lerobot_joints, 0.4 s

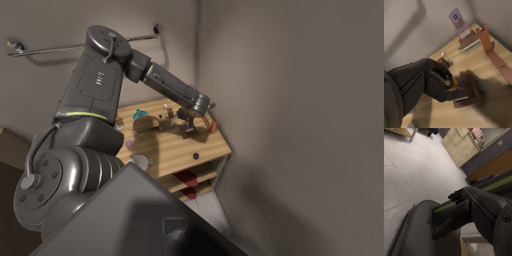R joints -35 42 -33 96 -126 68 36, -6 -240 552, -3 13 -99, -93 35 7, 81, tips 13 -10 103, 18 89 104, 3 90 105, -11 90 102, -24 88 86. L joints 108 48 -139 114 61 -81 143, 470 320 856, 0 -1 -100, -34 -94 1, 33, tips 13 -17 104, 20 -62 105, 5 -62 105, -9 -34 55, -18 -32 49. Torso joints 699. Base. Head 35 51. Camera 113 43 1363, 51 36 -78, 57 -82 0
{"right_j1.pos": -35.2, "right_j2.pos": 41.7, "right_j3.pos": -32.6, "right_j4.pos": 95.7, "right_j5.pos": -125.6, "right_j6.pos": 68.1, "right_j7.pos": 35.6, "right_grip.pos": 100, "right_thumb_x.pos": 12.6, "right_thumb_y.pos": -10.4, "right_thumb_z.pos": 103.3, "right_index_x.pos": 17.7, "right_index_y.pos": 89.0, "right_index_z.pos": 104.3, "right_middle_x.pos": 3.3, "right_middle_y.pos": 89.6, "right_middle_z.pos": 105.3, "right_ring_x.pos": -10.5, "right_ring_y.pos": 89.9, "right_ring_z.pos": 102.2, "right_little_x.pos": -23.6, "right_little_y.pos": 87.9, "right_little_z.pos": 85.7, "left_j1.pos": 108.3, "left_j2.pos": 47.8, "left_j3.pos": -138.5, "left_j4.pos": 113.6, "left_j5.pos": 60.6, "left_j6.pos": -80.6, "left_j7.pos": 142.7, "left_grip.pos": 41, "left_thumb_x.pos": 13.0, "left_thumb_y.pos": -16.8, "left_thumb_z.pos": 104.3, "left_index_x.pos": 20.1, "left_index_y.pos": -61.6, "left_index_z.pos": 105.3, "left_middle_x.pos": 5.4, "left_middle_y.pos": -62.5, "left_middle_z.pos": 104.8, "left_ring_x.pos": -8.5, "left_ring_y.pos": -33.6, "left_ring_z.pos": 55.4, "left_little_x.pos": -18.3, "left_little_y.pos": -32.4, "left_little_z.pos": 49.5, "t1.pos": 699.3, "forward.pos": 0.0, "left.pos": 0.0, "turn_left.pos": 0.0, "pan.pos": 35.0, "tilt.pos": 51.5}

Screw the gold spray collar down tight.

{"right_j1.pos": -35.3, "right_j2.pos": 41.8, "right_j3.pos": -32.5, "right_j4.pos": 95.9, "right_j5.pos": -125.6, "right_j6.pos": 68.1, "right_j7.pos": 35.7, "right_grip.pos": 100, "right_thumb_x.pos": 12.5, "right_thumb_y.pos": -10.3, "right_thumb_z.pos": 103.3, "right_index_x.pos": 17.8, "right_index_y.pos": 89.0, "right_index_z.pos": 104.3, "right_middle_x.pos": 3.3, "right_middle_y.pos": 89.6, "right_middle_z.pos": 105.3, "right_ring_x.pos": -10.6, "right_ring_y.pos": 89.9, "right_ring_z.pos": 102.2, "right_little_x.pos": -23.6, "right_little_y.pos": 87.8, "right_little_z.pos": 85.8, "left_j1.pos": 111.0, "left_j2.pos": 40.4, "left_j3.pos": -142.6, "left_j4.pos": 107.5, "left_j5.pos": 75.0, "left_j6.pos": -81.1, "left_j7.pos": 153.4, "left_grip.pos": 11, "left_thumb_x.pos": 13.3, "left_thumb_y.pos": -31.0, "left_thumb_z.pos": 101.7, "left_index_x.pos": 19.3, "left_index_y.pos": -53.4, "left_index_z.pos": 104.2, "left_middle_x.pos": 5.5, "left_middle_y.pos": -55.1, "left_middle_z.pos": 103.9, "left_ring_x.pos": -8.5, "left_ring_y.pos": -33.6, "left_ring_z.pos": 53.4, "left_little_x.pos": -17.0, "left_little_y.pos": -32.9, "left_little_z.pos": 48.3, "t1.pos": 698.6, "forward.pos": 0.0, "left.pos": 0.0, "turn_left.pos": 0.0, "pan.pos": 34.9, "tilt.pos": 51.5}
